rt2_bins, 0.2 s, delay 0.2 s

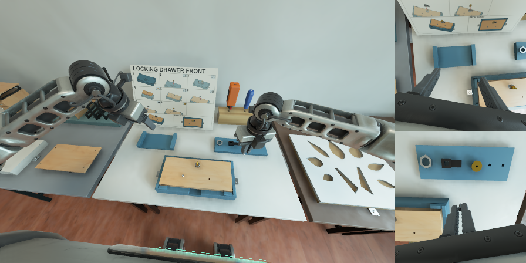R 407 -153 105, 0 0 -100, 25 -97 0, 8. L 426 234 197, 33 -10 -94, -29 -96 0, 80. Base. Camera 117 7 533, 65 6 -76, 9 -100 0

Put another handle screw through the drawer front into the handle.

0 106 156 128 128 128 128 255 128 128 128 128 128 128 71 128 128 128
